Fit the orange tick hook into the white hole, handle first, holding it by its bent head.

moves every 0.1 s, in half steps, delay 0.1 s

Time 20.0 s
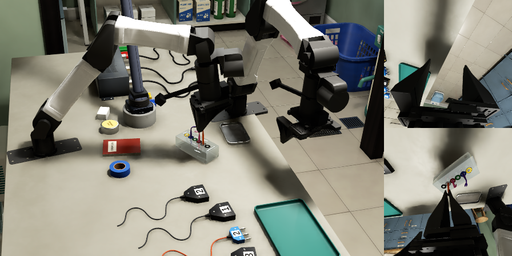C532 R517701570519597511460498591006 L576698554498600500592501540075

R501516507
R501518507
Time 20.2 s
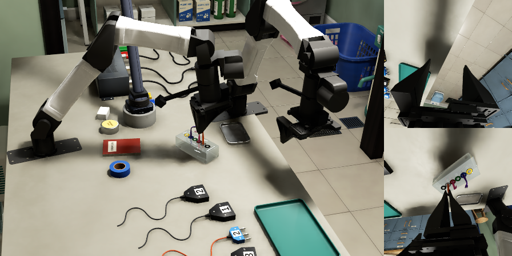C532 R517702570519597511459498591006 L576698554498600500592501539075

R501516507
R500508506
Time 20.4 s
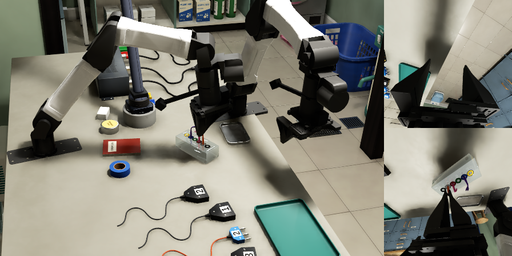C532 R517705571519598511459497591006 L576698554498600500592501539075

R501504504
R501504504500498500500
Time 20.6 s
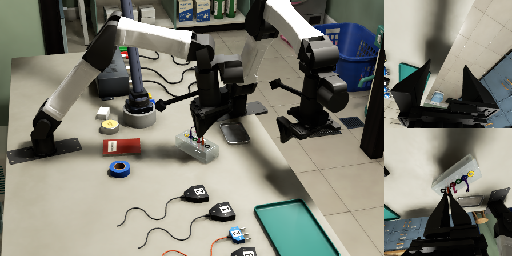C532 R517705571519597511459498591006 L576698554498600500592501539075

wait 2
R501500504500500500510
R500498503500500500508
R500494503
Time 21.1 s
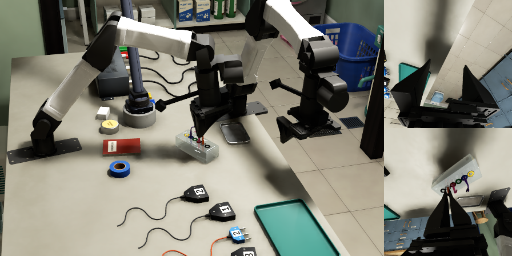C532 R517706571519598511459498591014 L576698554498600500592501540075

R498486504
R498478504
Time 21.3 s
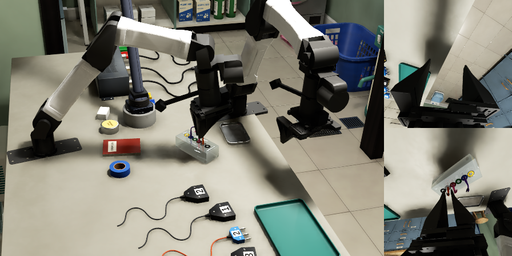C532 R517705571519597511459497591014 L576698554498600500592501539075

R500468503
R497452503500500497500
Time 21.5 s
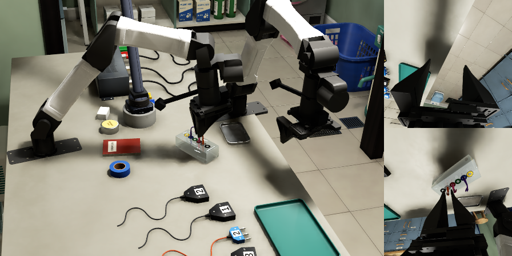C532 R517704571519598511459497591014 L576698554498600500592501539075

R489442502500500497540
R470446503501498499540
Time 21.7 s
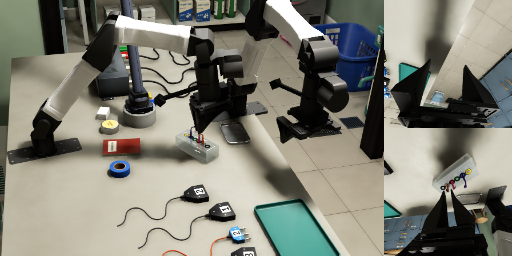C532 R516701570519598511459497591014 L576698554498600500592501539075

R456450505500498500540
R454452507499498496527
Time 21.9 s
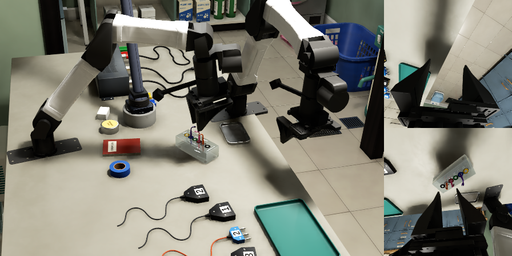C532 R514697570518598511459497591048 L576698554498600500592501540075

R457460504500500494500
R463472504
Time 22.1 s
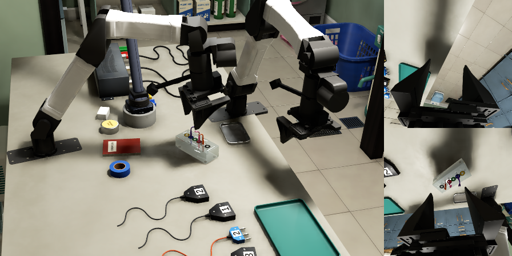C532 R510693571519598511459497591075 L576698554498600500592501540075

R473484503500500497500
hold
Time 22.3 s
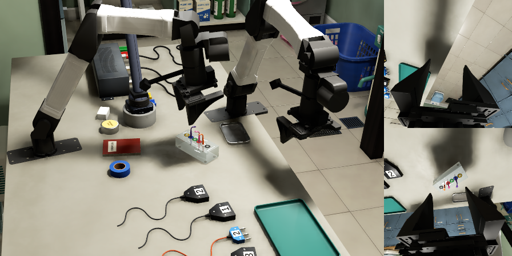C532 R507690571520597511459498591075 L576698554498600500592501540075

R493492504
hold
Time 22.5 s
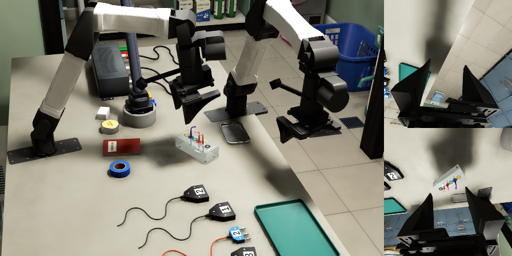C532 R505690571519597511459498591075 L576698554498600500592501539075

R500492503
hold
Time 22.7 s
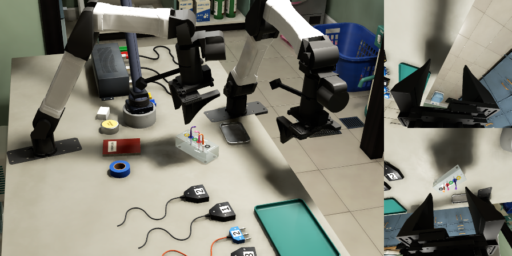C532 R505690571519597511459497591075 L576698554498600500592501540075

hold
hold
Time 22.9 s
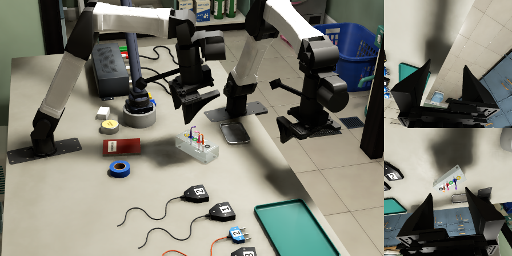C532 R505690571519597511459497591075 L576698554498600500592501540075

hold
hold
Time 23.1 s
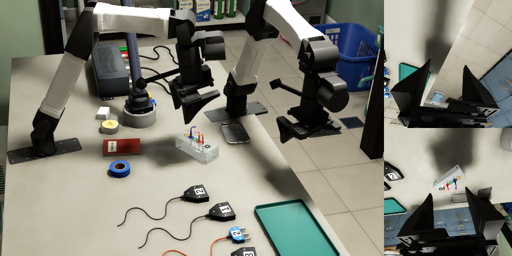C532 R505690571519597511459497591075 L576698554498600500592501540075

hold
hold
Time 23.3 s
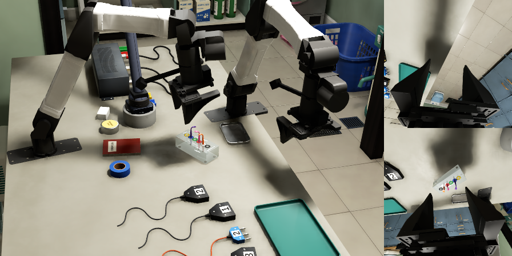C532 R505690571519597511459497591075 L576698554498600500592501540075

done
